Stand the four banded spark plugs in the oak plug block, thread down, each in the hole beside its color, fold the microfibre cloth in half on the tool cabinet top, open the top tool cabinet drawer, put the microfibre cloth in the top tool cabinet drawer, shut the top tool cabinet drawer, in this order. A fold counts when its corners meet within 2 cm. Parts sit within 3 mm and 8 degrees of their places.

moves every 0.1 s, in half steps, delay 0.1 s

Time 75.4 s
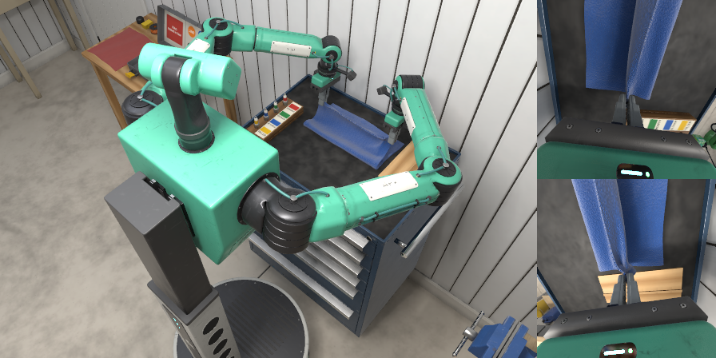C552 R587785509491599490568514572004e588725420 L533785559491599489433486427004e447710557

R500500500500500500500 L498500501500500500500
R499498498
hold
hold
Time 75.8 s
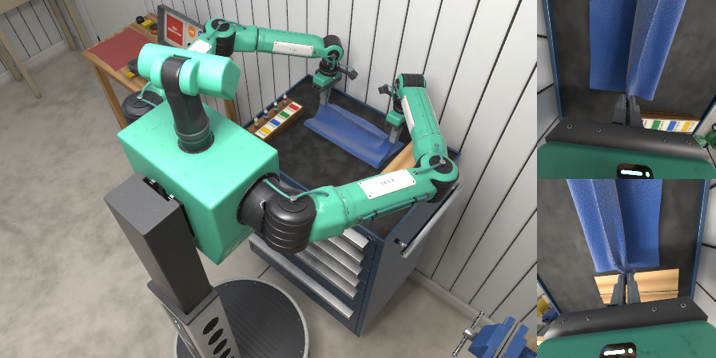C552 R588785511491599490568514572004e588725422 L534786560491599490433487427004e448710556

hold
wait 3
R504502502 L504502505
R512508508 L510506512
R521516516 L519514520
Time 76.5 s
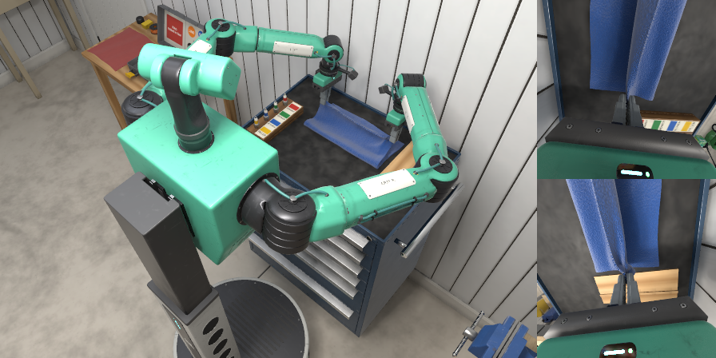C552 R588785511491599490568514572004e587725423 L534786560491599490433487427004e448710556

R526522522 L524522527
R525528521 L523530525
R518534516 L518534519
R513538510 L510538512
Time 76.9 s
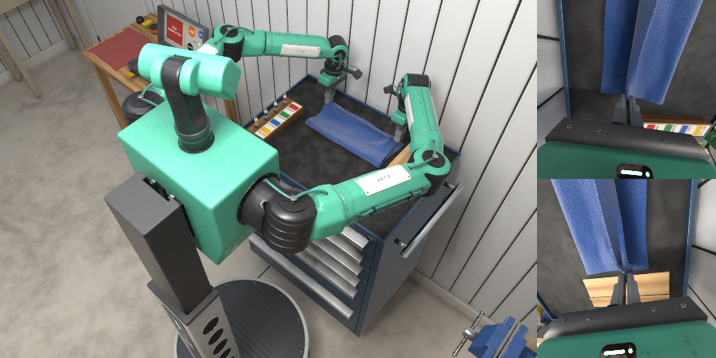C552 R594790515490599489568515572004e584727428 L540791566491599489433486427004e455714553

R507538505 L506538508
R503530503 L504530505
R501520502 L501520502
R500508500 L498508501
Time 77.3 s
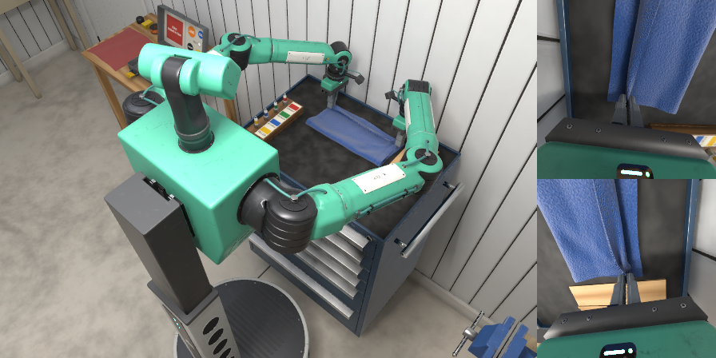C552 R596798517490599489568514572004e581730432 L542799568491599490433486427004e459719549

R499502498
hold
hold
R499498498500500500520 L497498497500500500520
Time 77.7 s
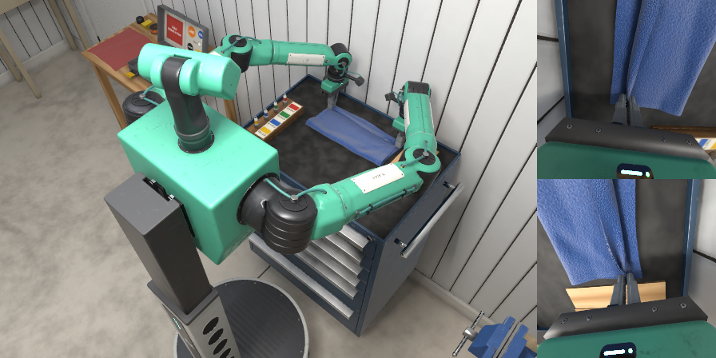C552 R596800518490599490568514572004e581730432 L542800568491599490433487427004e460720549

hold
R497498497
hold
hold
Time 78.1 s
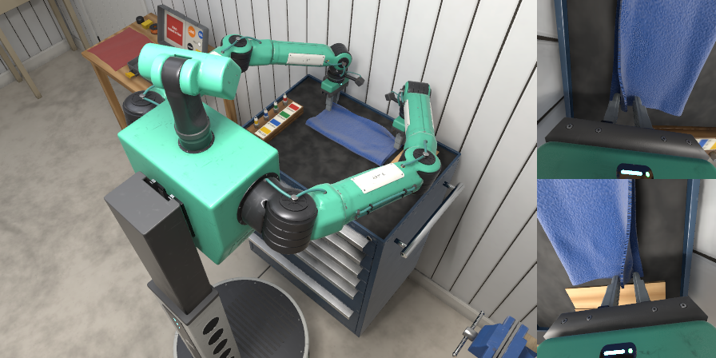C552 R596800518490599490568514572024e581730432 L542800568491599490433487427024e460720549

hold
R501496502503500497500 L501496502502500499500
R506496508506500495500 L506496508506502495500
R513490515511500491500 L511490514510502490500
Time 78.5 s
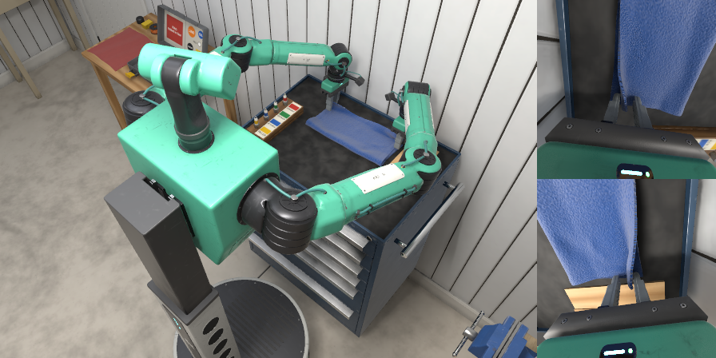C552 R597799518492599491568512573024e581730432 L543800569492599491433488427024e460720549

R517480520513500487500 L515480519513500487500
R510464512513500487500 L511466514513500487500
R497450497 L497450497509500492500
R480440475503502497500 L478440477
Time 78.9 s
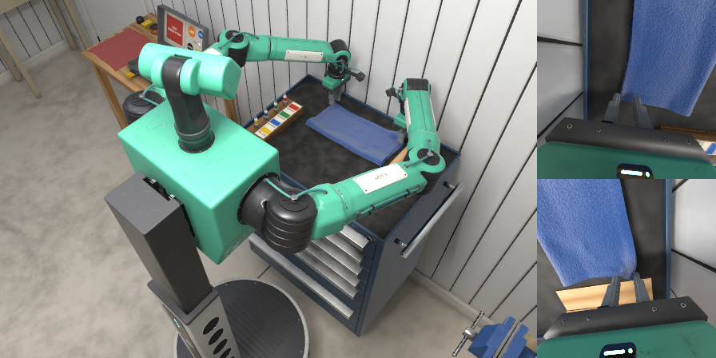C552 R599795521499600499568501573024e583728430 L546795572500600499432499427024e457717551

R461436459 L461434459
R459442456 L456444456
R465456464 L464458462
R477476478 L478476477
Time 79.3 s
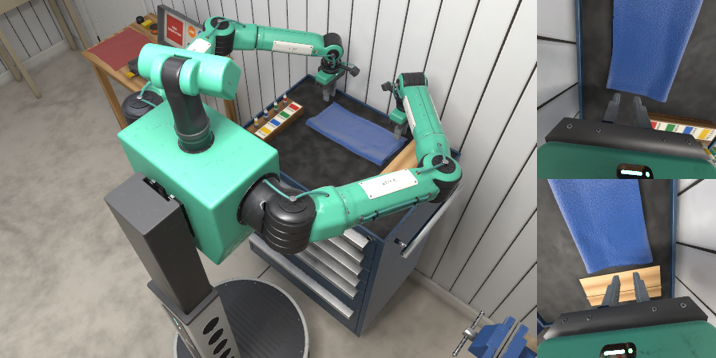C552 R593782514500600500569500573024e589723421 L539783564501600501432501427024e448708557

hold
R497498497
hold
hold
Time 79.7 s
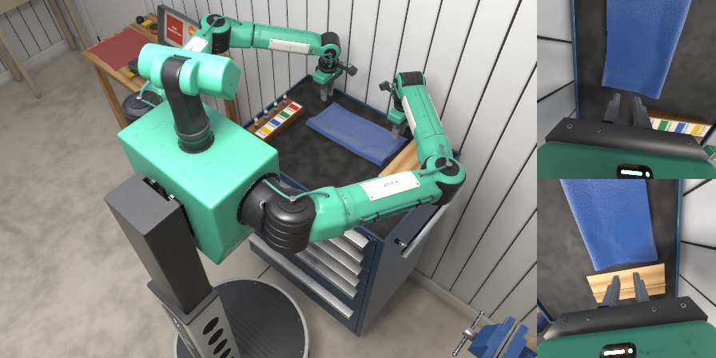C552 R591781512500600500569500573024e590722418 L537781563500600500432500427024e445706558

hold
L496496498
R497498497 L496496498
hold
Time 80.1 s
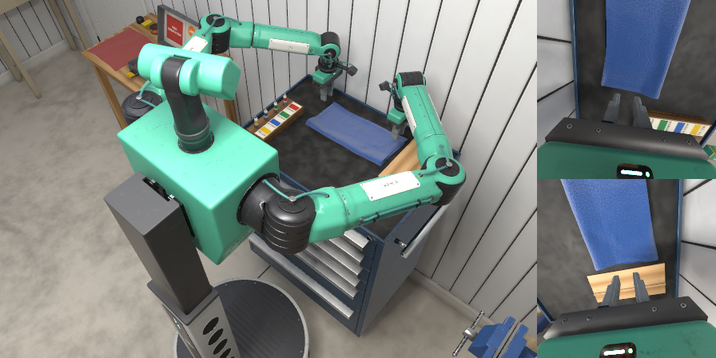C552 R591781512500600500569501573024e590722418 L537781562500600500432500427024e445706558

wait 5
L499498498
hold
hold
R504504507500498500503 L503506503502500499503
R511512517500498500507 L510514510505500496507
R521526529498500501500 L518524519508500494500
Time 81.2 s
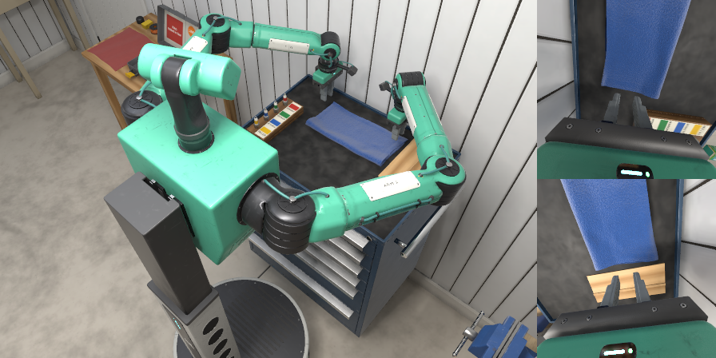C552 R591781512500600500568501573027e590723419 L537781563501600500432501427027e445706558

R529534538497500503503 L523532525511500491503
R531540544497498503500 L526538528510500490500
R531540544497498503500 L526538528510500490500
R526542535 L521540522511498491500
